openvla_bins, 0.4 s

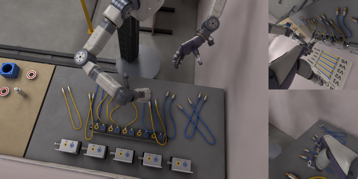R 53 14 1163, 3 1 100, 100 -5 -3, 11, tips 17 28 107, 18 65 108, 6 44 74, -10 40 66, -21 39 60. L 261 -120 973, -16 90 -40, 84 -9 -54, 96, tips 15 12 123, 21 -106 124, 4 -106 125, -13 -107 122, -28 -104 102. Base. Camera 1184, -1 -38 -92

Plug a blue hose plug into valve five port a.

129 148 169 128 128 127 29 128 128 128 128 128 128 128 128 128 128 128 128 128 128 128 128 128 128 128 128 128 255 128 128 128 128 128 128 128 128 128 128 128 128 128 128 128 128 128 128
